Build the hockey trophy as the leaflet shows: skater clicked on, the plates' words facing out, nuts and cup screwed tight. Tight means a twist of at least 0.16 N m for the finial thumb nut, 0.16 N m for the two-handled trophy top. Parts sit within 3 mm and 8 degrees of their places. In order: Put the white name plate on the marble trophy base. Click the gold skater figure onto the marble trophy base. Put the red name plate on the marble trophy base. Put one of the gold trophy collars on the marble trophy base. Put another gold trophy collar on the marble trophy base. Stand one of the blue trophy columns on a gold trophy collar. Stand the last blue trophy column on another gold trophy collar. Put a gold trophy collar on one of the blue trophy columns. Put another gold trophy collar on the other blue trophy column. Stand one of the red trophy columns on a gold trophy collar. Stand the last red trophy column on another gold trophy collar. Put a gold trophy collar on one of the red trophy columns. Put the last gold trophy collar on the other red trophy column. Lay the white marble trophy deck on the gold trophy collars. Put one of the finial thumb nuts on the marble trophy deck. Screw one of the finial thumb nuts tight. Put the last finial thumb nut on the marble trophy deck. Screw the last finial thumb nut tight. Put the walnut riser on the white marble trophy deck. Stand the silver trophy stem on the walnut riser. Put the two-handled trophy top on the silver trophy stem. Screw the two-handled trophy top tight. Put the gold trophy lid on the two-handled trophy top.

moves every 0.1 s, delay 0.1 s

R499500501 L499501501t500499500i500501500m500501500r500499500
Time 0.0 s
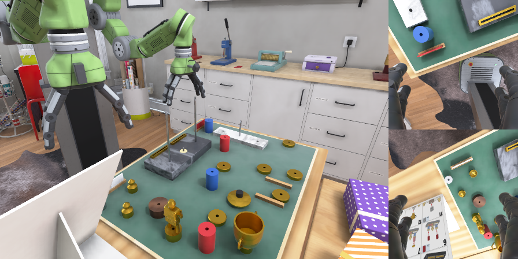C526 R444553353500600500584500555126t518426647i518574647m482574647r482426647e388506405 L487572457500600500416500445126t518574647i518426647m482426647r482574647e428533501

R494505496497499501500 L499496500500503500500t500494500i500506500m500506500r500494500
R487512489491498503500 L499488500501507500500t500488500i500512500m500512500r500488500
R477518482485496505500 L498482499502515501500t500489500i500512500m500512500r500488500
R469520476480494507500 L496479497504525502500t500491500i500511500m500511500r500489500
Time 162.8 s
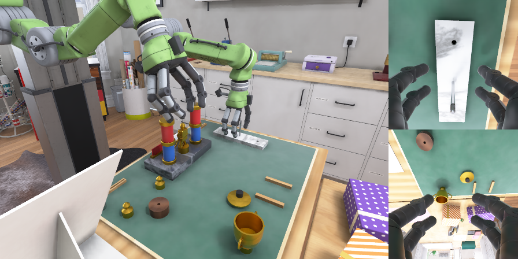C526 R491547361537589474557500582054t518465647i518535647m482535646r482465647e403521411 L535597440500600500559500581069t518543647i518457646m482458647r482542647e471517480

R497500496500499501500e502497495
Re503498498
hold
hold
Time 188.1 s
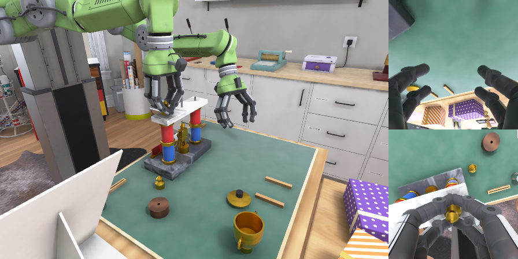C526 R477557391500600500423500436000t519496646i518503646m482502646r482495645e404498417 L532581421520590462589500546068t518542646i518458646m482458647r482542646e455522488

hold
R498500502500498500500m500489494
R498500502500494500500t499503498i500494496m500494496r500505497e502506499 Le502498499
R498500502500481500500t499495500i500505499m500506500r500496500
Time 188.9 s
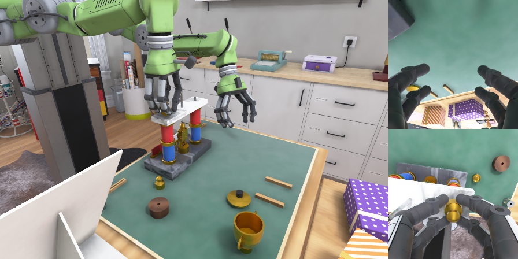C526 R477557391501600500468500405013t518485646i518513646m482514646r482486646e404501417 L532581421520590462589500546068t518542646i518458646m482458647r482542646e455522488

R499501500500443500500t501500500i500502500m500501500r500499500
R500501499500444500500t500502500i500499500
R499501499500444500500
R499500500500443500500m500499500
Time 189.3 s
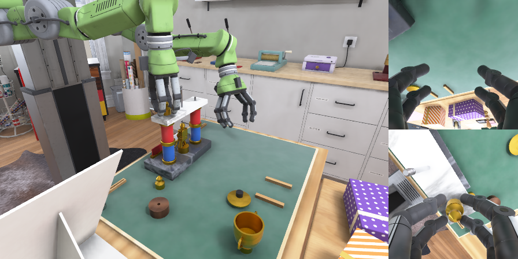C526 R477557391500600500551500414018t519484647i518517647m482517647r482484647e404505417 L532581421520590462589500546068t518542646i518458646m482458647r482542646e455521488

R499500501500443500500i500499500
R499500501500444500500
R498501501500444500500
R499501500500443500500
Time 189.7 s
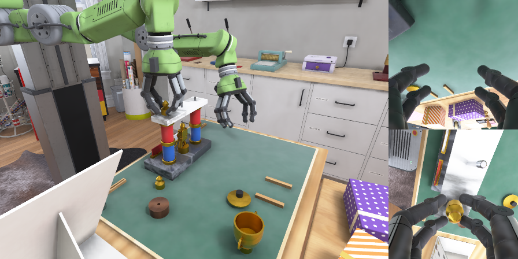C526 R477557391500600500598500483016t518484647i518516647m482516647r482484647e405508416 L532581421520590462589500546068t518542646i518458646m482458647r482542646e455522488

R499501500500443500500
R499500500500443500500
R499500500500444500500
R499500500500444500500
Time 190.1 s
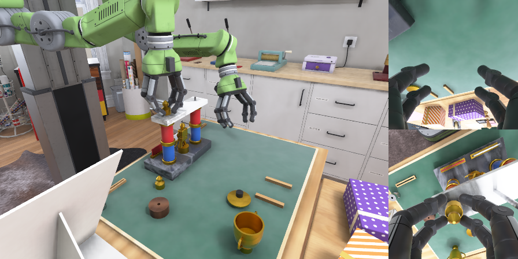C526 R477557391500600500577500564016t518484647i518516647m482516647r482484647e406512416 L532581421520590462589500546068t518542646i518458646m482458647r482542646e455522488

R499501501500444500500
R499501501500443500500
R499501500500443500500
R499500500500444500500e501502499
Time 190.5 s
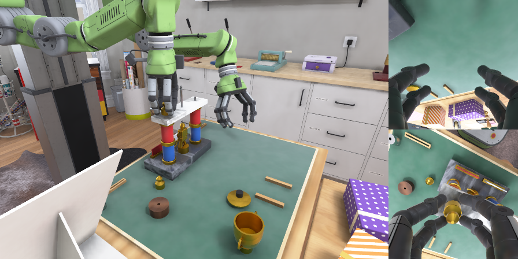C526 R477557391499600500502500600016t518484647i518516647m482516647r482484647e407515416 L532581421520590462589500546068t518542646i518458646m482458647r482542646e455522488

R498500500500444500500
R498501501500443500500e502501500
R499501501500443500500e501500500
R499501501500444500500e501499500
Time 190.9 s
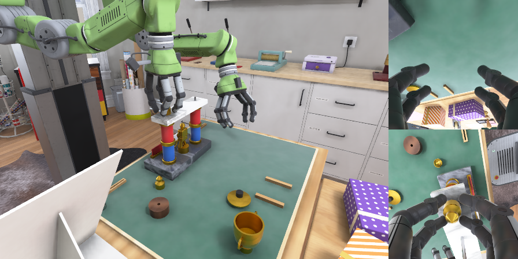C526 R477557391499600500426499567016t518484647i518516647m482516647r482484647e407517416 L532581421520590462589500546068t518542646i518458646m482458647r482542646e455521488

R499501500500444499500
R499500500500443499500
R498500500500448500500
R498500500500468500500
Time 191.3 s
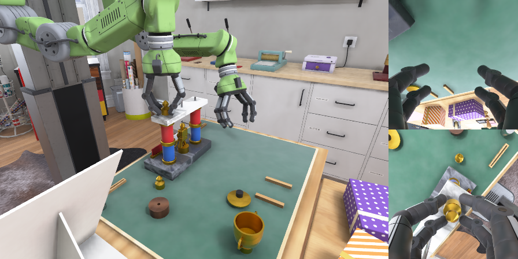C526 R477557391500600500401500488016t518484647i518516647m482516647r482484647e407519416 L532581421520590462589500546068t518542646i518458646m482458647r482542646e455521488

R499500500500488500500
hold
hold
R499501501500502499500t500503500i500497500m500497500r500503500
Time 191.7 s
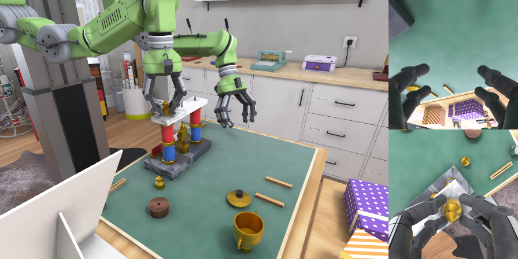C526 R477557391500600500405500469016t518484647i518516647m482516647r482484647e408520415 L532581421520590462589500546068t518542646i518458646m482458647r482542646e455521488

R499501501500503499500t500506500i500495500m500495500r500505500
R498500500500503500500i500495500m500495500r500505500
R499500500500505500500t500506500i500495500m500495500r500505500
R499501500500518500500t500500499i500495500m500495500r500505500
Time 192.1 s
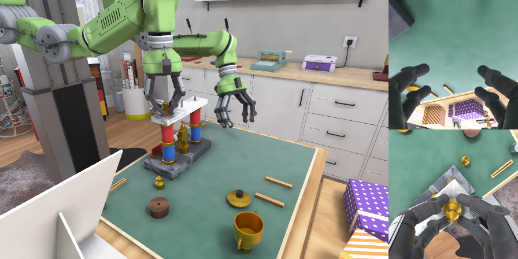C526 R477557391500600500404500473008t518488647i518512647m482512647r482488647e408520415 L532581421520590462589500546068t518542646i518458646m482458647r482542646e455521488

R498501500500534500500i500495500m500495500r500505500
R498501501500546500500i500494500m500495500r500505500
R498500501500552500500t500503499i500498499m500498499r500502499
R499500500500555500500t500507498i500494497m500494497r500506497
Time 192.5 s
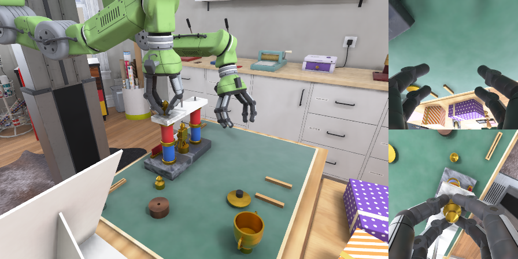C526 R477557391500600500404500528003t518487647i518506647m482507647r482493647e407517416 L532581421520590462589500546068t518542646i518458646m482458647r482542646e455521488

R499501500500556500500t500511496i500490494m500489494r500511494
R499500500500556500500t500510496i500489494m500488494r500512494
R499500500500557500500
R498500500500557500500
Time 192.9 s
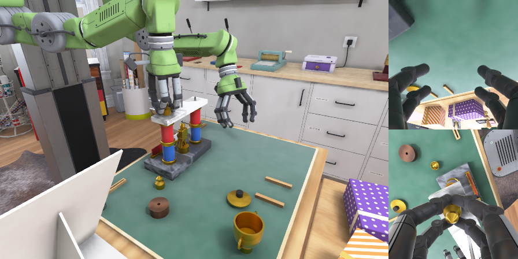C526 R478558391500600500457500590000t519492645i518504645m482506646r482494646e406513416 L533581421520590462589500546068t518542646i518458646m482458647r482542646e455521488

R498500500500556500500
R498500500500556500500
R497500500500556500500
R497500500500556500500
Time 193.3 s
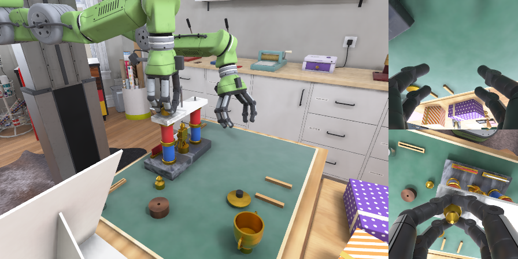C526 R478558391500600500540500591000t519493645i518504645m482506646r482495646e405508416 L533581421520590462589500546068t518542646i518458646m482458647r482542646e455521488

R497500500500556500500
R497499501500556500500e501492499
R497499501500557500500
R497500501500557500500e501495499
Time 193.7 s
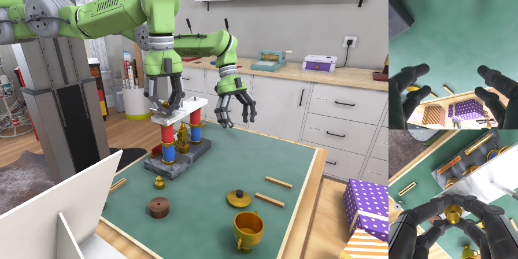C526 R478558391500600500595500530000t519493645i518505645m482505645r482497645e405504416 L533581421520590462589500546068t518542646i518458646m482458647r482542646e455521488

R497500501500556499500
R498499501500556499500t500505498m500489495e501500499 Le502498498
R497499501500556500500e502501499
R498499501500556500500r500508496e502499499
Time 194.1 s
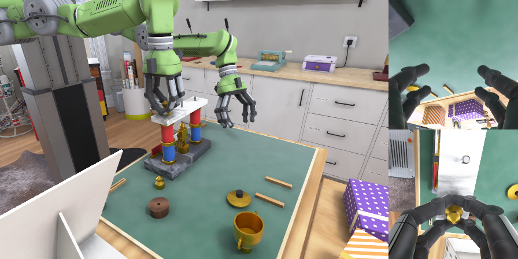C526 R478558391500600500585500447000t519496644i518503645m482505645r482497645e404502417 L532581421520590462589500546068t518542646i518458646m482458647r482542646e455521488

R498500501500556500500r500509496e502500499 Le502502499
R497500501500557500500i500490496
R497499501500556500500
R498500501500556500500
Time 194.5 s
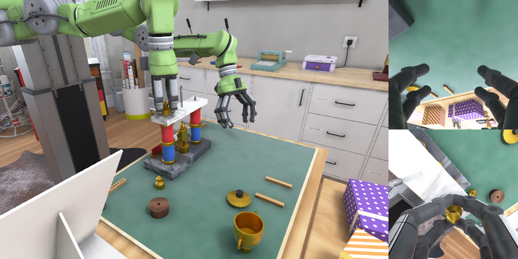C526 R478558391500600500516500401000t519496644i518503645m482505645r482497645e404502417 L533581421520590462589500546068t518542646i518458646m482458647r482542646e455522488

R497500501500556499500t499505498i500490495m500489495
R497500502500556499500
R498500502500552500500r500510495
R498500502500533500500
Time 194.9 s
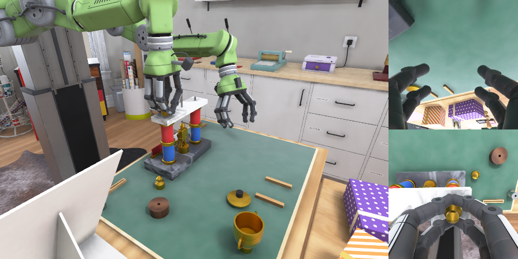C526 R477558391500600499436500423000t519495645i518503645m482504645r482497645e403497417 L532581421520590462589500546068t518542646i518458646m482458647r482542646e455522488

hold
hold
hold
Rt499505498i500492496m500492496r500508496e503504499 Le502498499
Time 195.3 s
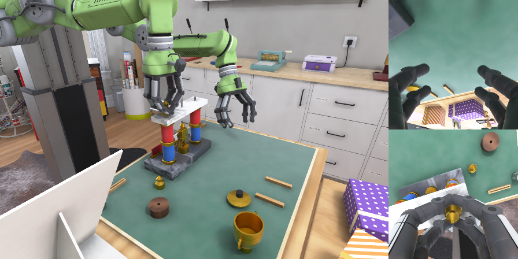C526 R477558391500600499423500437000t519495645i518503645m482504645r482497645e403496417 L532581421520590462589500546068t518542646i518458646m482458647r482542646e455522488

R498500501500495500500t499499500i500501499m500500499r500500499
R498500501500481500500t500492501i500510501m500509501r500491501
R498500502500466500500t500489502i500513502m500513502r500487502
R498500502500453500500t499488501i500513501m500514502r500488501
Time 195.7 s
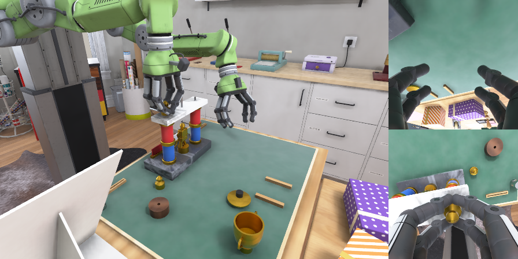C526 R477558391500600499436500423000t519491645i518507645m482507645r482493646e404498417 L532581421520590462589500546068t518542646i518458646m482458647r482542646e455522488

R498501501500446500500t499493501i500510501
R499501500500444500500t500498500i500505500m500503500r500497500
R499501500500443501500t500501500i500500501m500499500r500500501
R500500500500443500500i500498500r500501500
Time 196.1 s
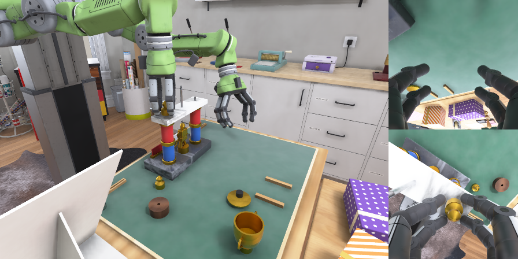C526 R477558391501600500511500401020t518482647i518518646m482517646r482483647e404501417 L532581421520590462589500546068t518542646i518458646m482458647r482542646e455522488

R499501500500444500500m500499500
R498501500500444500500
R499500501500443500500
R499500501500443500500
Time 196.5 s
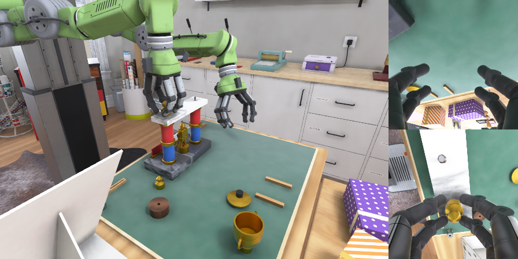C526 R477558391500600500583500444017t518484647i518516647m482516646r482484647e404504417 L532581421520590462589500546068t518542646i518458646m482458647r482542646e455522488

R499501500500444500500
R499501500500444500500
R499501500500443500500
R499500501500443500500
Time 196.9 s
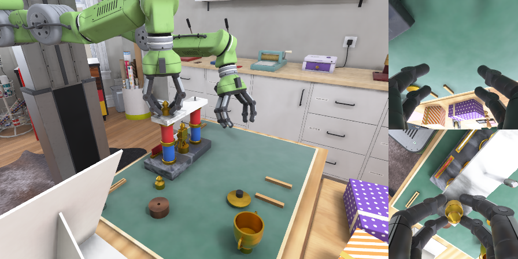C526 R477558391500600500597500526017t518484647i518516647m482516646r482484647e405508416 L532581421520590462589500546068t518542646i518458646m482458647r482542646e455522488

R498500500500444500500
R499500501500444500500
R499501500500444500500
R499501500500444500500
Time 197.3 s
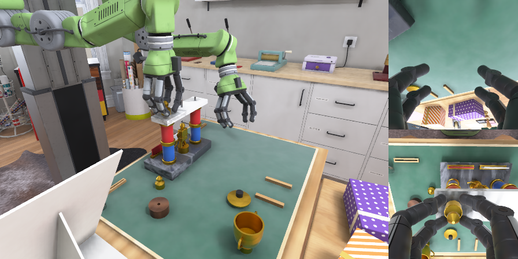C526 R477557391500600501544500590017t518484647i518516647m482516646r482484647e406511416 L532581421520590462589500546068t518542646i518458646m482458647r482542646e455522488

R499501500500444500500
R499500501499444500500
R498500501499443500500
R498500501500443500500
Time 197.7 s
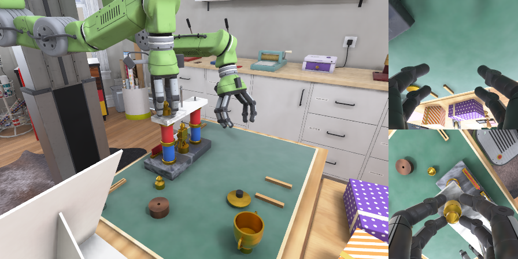C526 R477558391499600500461500592017t518484647i518516647m482516646r482484647e407515416 L532581421520590462589500546068t518542646i518458646m482458647r482542646e455522488

R499501500500444500500e502502499
R499501500500444500500
R499501501500443500500e501498499 Le502499499
R499500501500443499500
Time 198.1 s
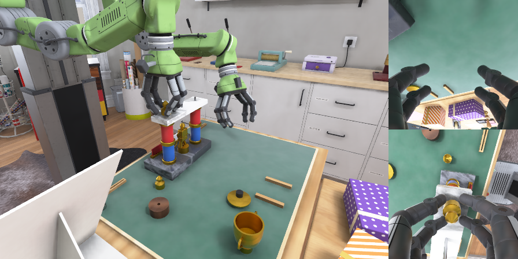C526 R477558391499600499405500530017t518484647i518516647m482516646r482484647e407518416 L532581421520590462589500546068t518542646i518458646m482458647r482542646e455521488

R498500500500447500500
R499501500500467500500
hold
hold
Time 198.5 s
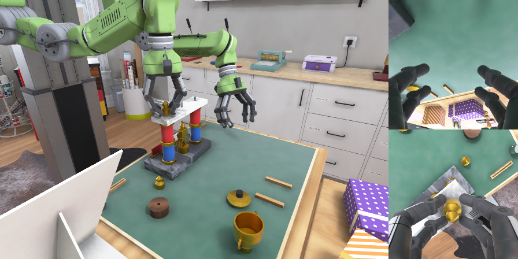C526 R477558391500600500405500470017t518484647i518516647m482516646r482484647e407519416 L532581421520590462589500546068t518542646i518458646m482458647r482542646e455521488

R498500500
Rt500503500i500497500m500498500r500503500
R499500500500501500500t500505500i500495500m500495500r500505500
R499500500500502500500t500505500i500495500
R499501501500503500500t500505500i500495500m500495500r500505500
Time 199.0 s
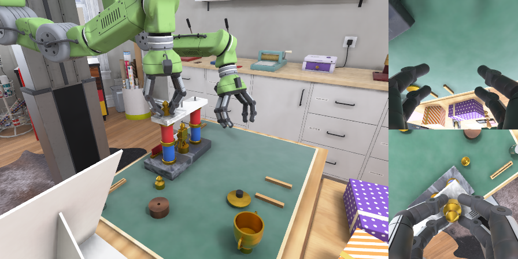C526 R477558391500600500404500471011t518487647i518513647m482513647r482487647e407519416 L532581421520590462589500546068t518542646i518458646m482458647r482542646e455521488

R499501501500505500500t500501500i500495500m500495500r500505500
R498500500500518500500t500499500i500495500m500495500r500505500
R498500500500533500500i500499500m500495500r500505500
R498501501500546500500t500502499i500498499m500499499r500502499
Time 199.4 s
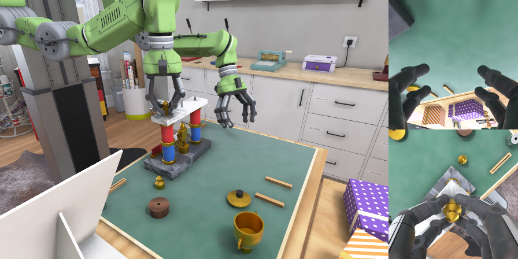C526 R477558391500600500400500491005t518488647i518508647m482508647r482492647e407518416 L532581421520590462589500546068t518542646i518458646m482458647r482542646e455521488

R499501501500553500500t500507498i500494497m500495497r500506497
R499501500500556500500t500510497i500489495m500490495r500510495
R499501500500556500500t500510496i500487494m500487494r500512494
R499500500500556500500
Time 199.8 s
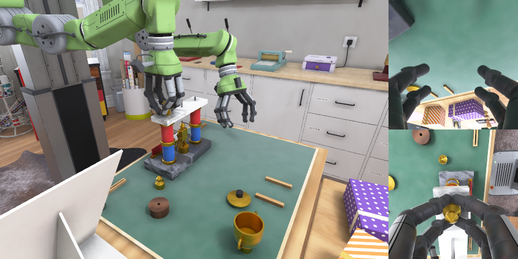C526 R477558391499600500424499565000t519492646i518505645m482507646r482495646e406514416 L532581421520590462589500546068t518542646i518458646m482458647r482542646e455521488

R498500500500556500500t500508497
R498500500500556500500
R498500499499556500500
R497500500500557500500i500489495r500510495e501493499
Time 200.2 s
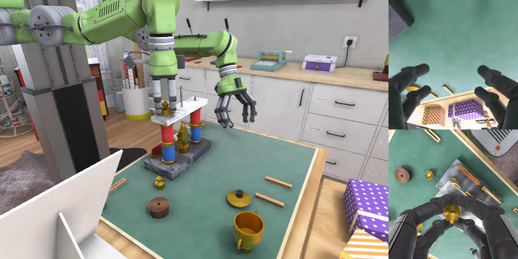C526 R478558391499600500498500600000t519493646i518505645m482504645r482496645e405509416 L533581421520590462589500546068t518542646i518458646m482458647r482542646e455521488

R497500500500557500500
R497500500500556500500r500510495
R497500500500556500500
R497500500500556500500i500488495
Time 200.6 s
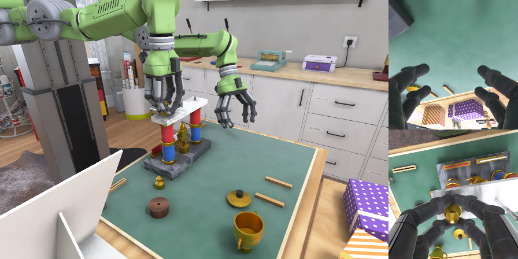C526 R478558391500600500575500567000t519493646i518505645m482505645r482497645e405505416 L533581421520590462589500546068t518542646i518458646m482458647r482542646e455521488

R496500501500556500500m500489495e500495499
R497500501500556500500e500500499
R497500501500557500500e501500499
R497500501500557500500e501500499
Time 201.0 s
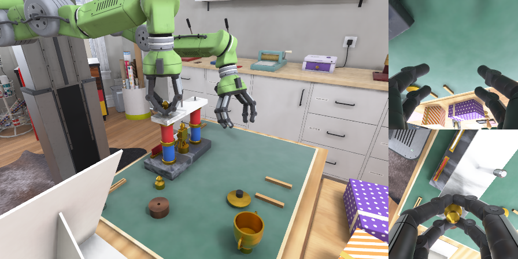C526 R478558391500600501599500487000t519493646i518506646m482505645r482497645e404503416 L533581421520590462589500546068t518542646i518458646m482458647r482542646e455522488

R497501501500556500500r500510495e501500499
R497501502500556500500t500507496e501500499
R497500502500556500500e501500500
R497501501500556500500e502500499
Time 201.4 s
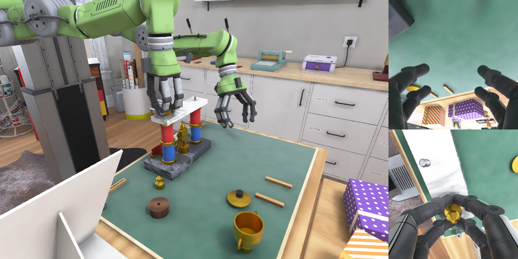C526 R478558391500600500555500417000t519494646i518506646m482506646r482497645e404503417 L532581421520590462589500546068t518542646i518458646m482458647r482542646e455522488

R498501501500556500500e502500499
R498500502500557500500e502499499
R498500502500557500500e502499500
R498501502500556500500e502498499
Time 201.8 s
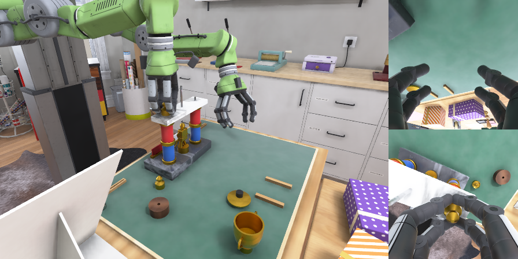C526 R477558391500600500473500404000t519493646i518505646m482506646r482497645e404503417 L532581421520590462589500546068t518542646i518458646m482458647r482542646e455522488

R498501502500552500500
R498500502500532500500m500488495 L499500501
R499500502500511500500
hold
